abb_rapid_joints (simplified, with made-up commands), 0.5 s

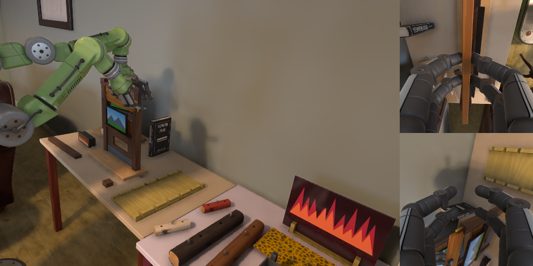R joints -6 -20 78 77 135 108 -43, 610 -189 381, 73 -10 -68, -68 -22 -70, 24, tips 18 -20 146, 18 20 147, -18 20 147, -18 -20 147. L joints -11 53 39 17 52 -138 63, 678 81 334, 2 0 -100, -100 1 -2, 5, tips 19 10 146, 18 -11 146, -18 -11 146, -18 11 146. Torso joints 641. Base. Camera 50 -963 627, 71 61 -35, 68 -73 11
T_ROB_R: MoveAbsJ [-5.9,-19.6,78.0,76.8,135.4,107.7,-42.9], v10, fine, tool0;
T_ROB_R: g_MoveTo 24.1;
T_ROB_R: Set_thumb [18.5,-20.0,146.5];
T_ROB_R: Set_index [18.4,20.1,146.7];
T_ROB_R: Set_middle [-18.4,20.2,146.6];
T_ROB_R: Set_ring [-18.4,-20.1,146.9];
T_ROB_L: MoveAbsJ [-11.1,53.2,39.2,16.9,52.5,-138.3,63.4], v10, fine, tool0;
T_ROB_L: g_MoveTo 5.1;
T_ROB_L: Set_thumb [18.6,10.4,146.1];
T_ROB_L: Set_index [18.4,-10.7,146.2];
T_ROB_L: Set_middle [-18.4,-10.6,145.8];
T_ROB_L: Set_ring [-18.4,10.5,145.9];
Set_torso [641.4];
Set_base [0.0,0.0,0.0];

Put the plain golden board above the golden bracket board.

T_ROB_R: g_MoveTo 24.2;
T_ROB_R: Set_thumb [18.5,-20.1,146.4];
T_ROB_R: Set_index [18.4,20.0,146.7];
T_ROB_R: Set_middle [-18.4,19.8,146.5];
T_ROB_R: Set_ring [-18.4,-20.3,146.9];
T_ROB_L: MoveAbsJ [-11.1,51.1,38.3,18.7,50.9,-136.1,61.8], v30, fine, tool0;
T_ROB_L: g_MoveTo 0.0;
T_ROB_L: Set_thumb [18.6,-9.5,135.7];
T_ROB_L: Set_index [18.4,17.9,130.6];
T_ROB_L: Set_middle [-18.4,15.7,131.3];
T_ROB_L: Set_ring [-18.4,-16.5,130.6];
